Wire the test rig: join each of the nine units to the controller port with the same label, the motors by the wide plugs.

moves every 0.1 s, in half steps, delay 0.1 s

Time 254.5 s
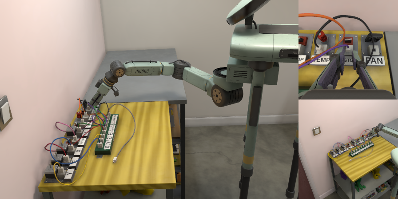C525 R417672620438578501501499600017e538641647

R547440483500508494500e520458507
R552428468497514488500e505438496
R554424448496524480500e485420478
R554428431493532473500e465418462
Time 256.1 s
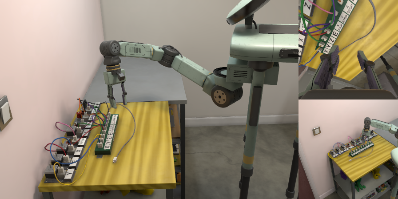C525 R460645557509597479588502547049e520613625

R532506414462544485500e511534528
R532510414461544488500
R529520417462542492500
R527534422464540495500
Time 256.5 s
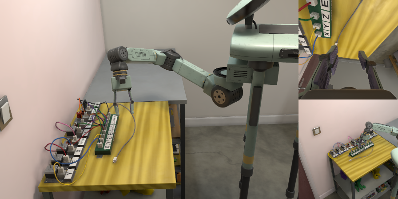C525 R467647538507587451599501515050e521620630

R521552429467536498500
R518562439470532501500
R514572445473530502500e521546526
R510574451475526503500e516540517
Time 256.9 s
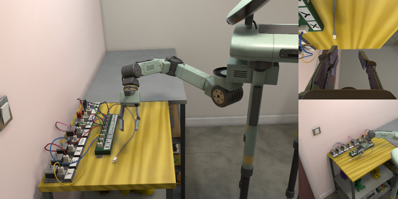C525 R472659523492573433599501489050e526631638

R499564460480520504500e509532511
R484546470484516502500
R464526480490510502500
R451512490496504501500
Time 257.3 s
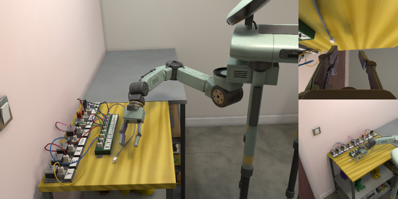C525 R470671515481564425597500475050e527638640

R447502498498502501500
R451496501
R463496500
R478498500
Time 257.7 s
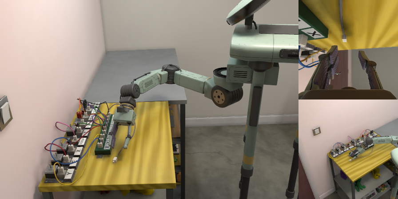C525 R459671515480563425597500474050e523642636

R489498500
hold
hold
R499508498500500500468
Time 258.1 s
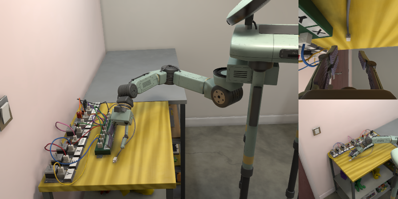C525 R457671515480563425596500474050e521642635

R498518494e497500497
R497528488
R497536486
R497536488
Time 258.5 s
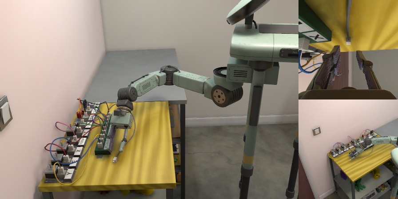C525 R457676513480563425597500474035e520643634

R497528493
R499518498503500501500
R500510500
hold
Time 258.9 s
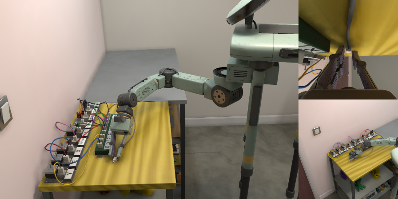C525 R456681512480563425597500474018e519646633

hold
R500502500500500500482
hold
hold
hold
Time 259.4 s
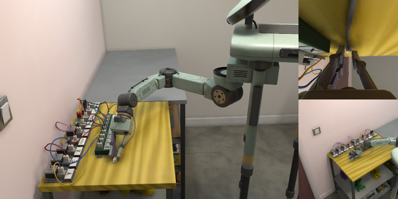C525 R456681512479563425597501474015e519646633

hold
hold
hold
hold
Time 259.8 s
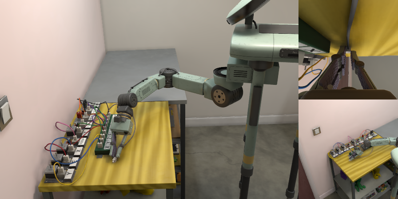C525 R456681512479563425597501474011e519646633

hold
hold
R500496500502498499500
R500488500504496499500
R498476501508492499500
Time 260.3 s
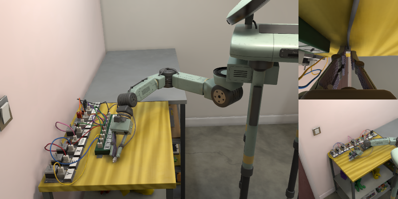C525 R457681512480564426597501475011e519645633

R498464505511488500500
R500446517514484498500e487460484
R504432531516482498500e494454490
R511414549516480498500e503448497
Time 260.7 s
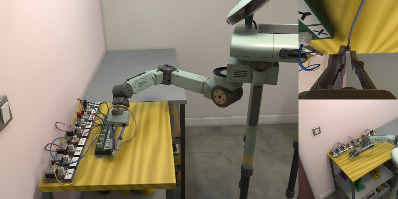C525 R456671514488571430599502485011e517640630

R517408562516480498500e512444504
R517406575519478499500
R517414579521476498500
R516428588524472501500
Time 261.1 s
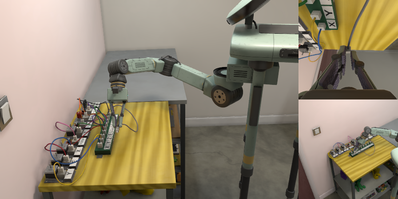C525 R459654527497578438600502498011e519628630

R514446594529468503500e510450492
R507468598532462504500e509452490
R503484602535458507500
R496492603537458511500
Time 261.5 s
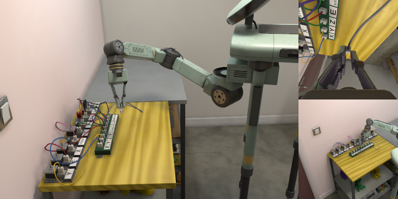C525 R462641550509591459596502527011e521618629

R489496606538458515500
R481498607536456520500e516472502
R474500607534456521500
R465500607531458524500
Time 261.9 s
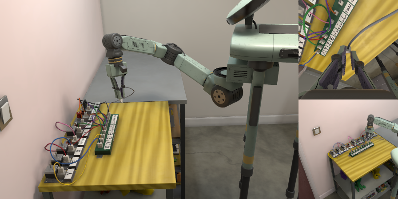C525 R460640573506599487582502557011e524612629

R455500607529458525500
R448502605526460528500e529498525
R442504608525460531500e537504533
R438508607521460530500e536516535
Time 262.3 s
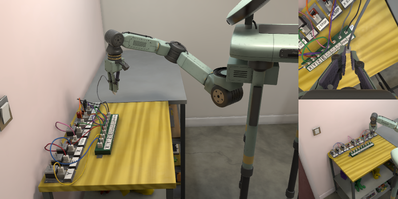C525 R450640595488599506560502580011e529611633

R433512607519460531500e535528538
R429518602515464533500e532534537
R425520602513464533500
R425526597511466532500
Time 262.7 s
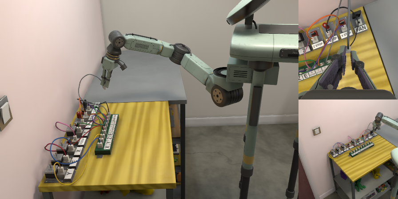C525 R435642618464593511534502594011e536616641

R430536593508468529500
R438550581506472526500e519562525
R450560568507478523500
R463566547505484517500
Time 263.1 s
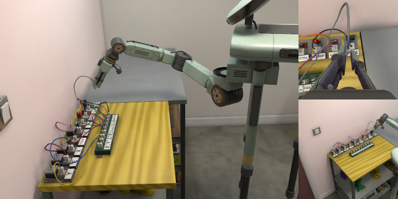C525 R421651636445583505512501599011e539628646

R470574534503488512500
R479570517501492508500
R488558503500496506500e507532506
R494542491501498504500
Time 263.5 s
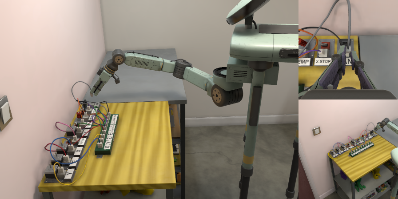C525 R416666642438579502503500600011e540641648

R497532488
R497520488
R499512492
R501506497
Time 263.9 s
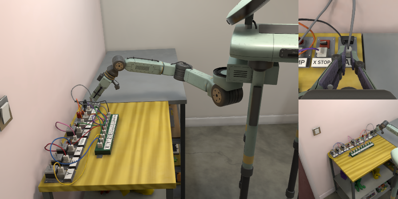C525 R415672639437578502503500600011e541644649

hold
hold
hold
R499502498503498501500
R497504497505498502500
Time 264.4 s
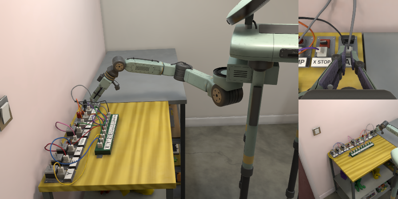C525 R415672639437578502502500600011e541645649

R497506499
R497506499503500501500
R497508499
R499510498
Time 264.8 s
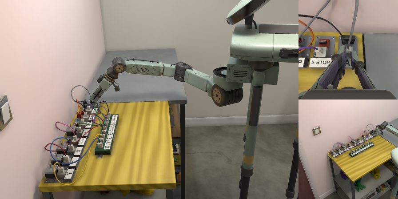C525 R415674639436577504502497600011e541645649

R500510500
R500510500
hold
hold
R498514501
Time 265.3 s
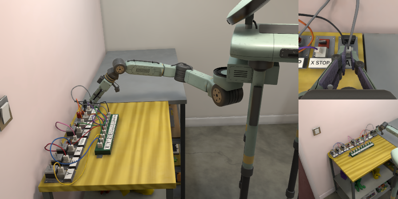C525 R415674639436576504502496600011e541646649

R498518501
R496522501
R496526500
R496530500
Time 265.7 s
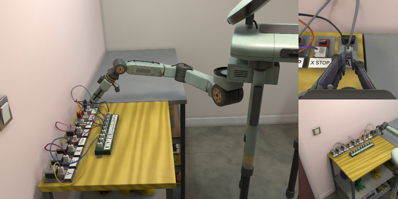C525 R415674639435576504502496600011e542647649

R496534500
hold
R496522500
hold
hold
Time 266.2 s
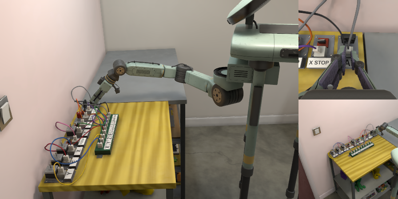C525 R415676639435576504502496600011e542648649

R496516500
R497508499
R500502500
R500496500
hold
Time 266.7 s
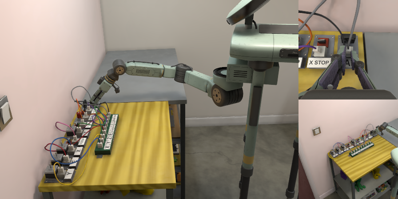C525 R415676639436577504502497600011e542647649

hold
R500496500500500500510
R502496499500500500506
hold
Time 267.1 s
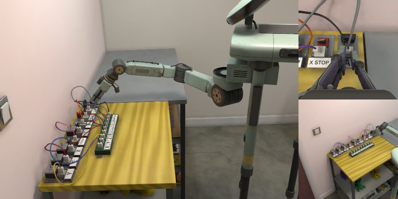C525 R414675639437577503502497600013e541647649

R500500500
hold
hold
hold
R506494500
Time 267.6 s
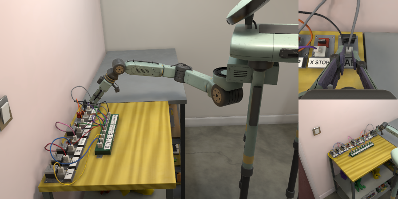C525 R415675639437577504502497600017e541647649

R513486499e510486509
R523472499
R532460498
R540444499499500498500
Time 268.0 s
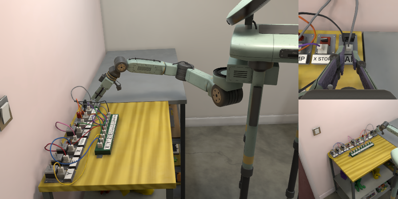C525 R418671639436577504502497600017e543644650

R549432499500498494500
R558428498497498488500e525450507
R565430502493498483540
R579436503490498476540
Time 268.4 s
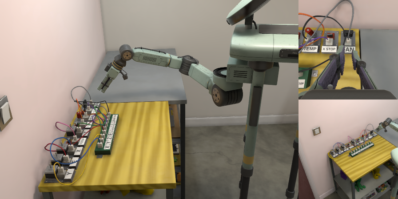C525 R430656638441581502501498600017e549637653

R589448507487498468540
R600462507488496464540e524456501
R602476506487496462538e524462501
R590484505488498466500e520474501
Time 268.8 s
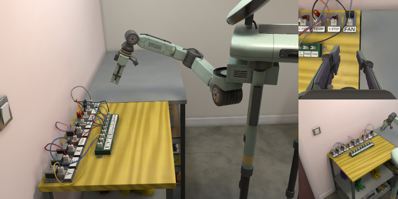C525 R450646640460592494500506600045e555628653

R573490505491498471500e511484500
R549494504492498480500e508486499
R529496503495498487500e504490499
R516498502497500493500
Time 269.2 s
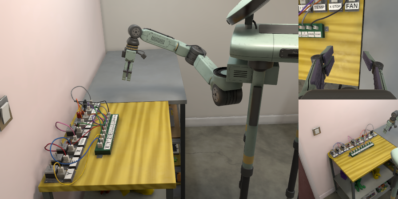C525 R464643641477597487500513599070e559623654

R504500500
hold
hold
hold
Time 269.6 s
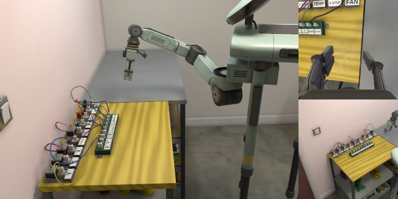C525 R465643641479597486500514599070e559623654

hold
hold
hold
hold
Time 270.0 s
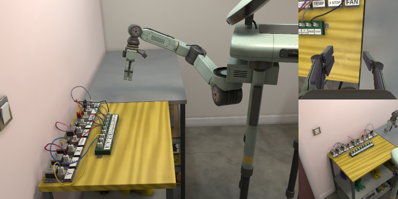C525 R465643641479597486500514599070e559623653

hold
hold
hold
hold
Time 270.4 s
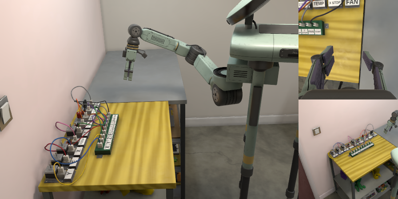C525 R465643641479597486500514599070e559623653

done
